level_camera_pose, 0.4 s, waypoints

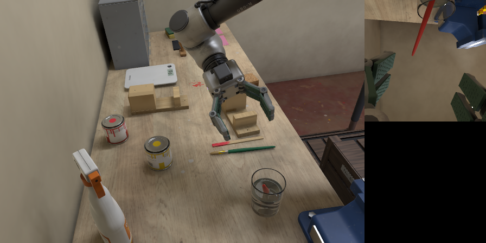R 103 383 466, 31 36 -88, 93 -30 21, 90. Camera 608, -6 62 78, 100 9 0
R526596366531536412593470521090

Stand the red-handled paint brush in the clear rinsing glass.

done
